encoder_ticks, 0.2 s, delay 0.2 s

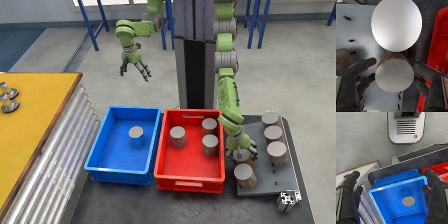R joints -4 -58 90 86 105 165 19, 345 -180 1007, 0 0 -100, 0 100 0, 126, tips 18 -74 147, 18 74 147, -18 74 147, -18 -74 147. L joints 19 18 34 39 128 109 -128, 547 436 852, -7 29 -95, 27 -92 -30, 65, tips 20 42 147, 18 -40 146, -18 -40 147, -18 47 147. Torso joints 773. Base. Camera 1189 455 1798, -60 -34 -73, -40 91 -10
2006,1390,3069,3031,3241,3924,2259,126,18,-74,147,18,74,147,-18,74,147,-18,-74,147,2264,2248,2440,2492,3502,3285,597,65,20,42,147,18,-40,146,-18,-40,147,-18,47,147,773,0,0,2048

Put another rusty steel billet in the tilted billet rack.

2006,1389,3071,3030,3241,3924,2258,126,18,-74,147,18,74,147,-18,74,147,-18,-74,147,2265,2246,2437,2489,3504,3287,595,83,18,49,147,18,-49,146,-18,-49,147,-18,50,146,773,0,0,2048
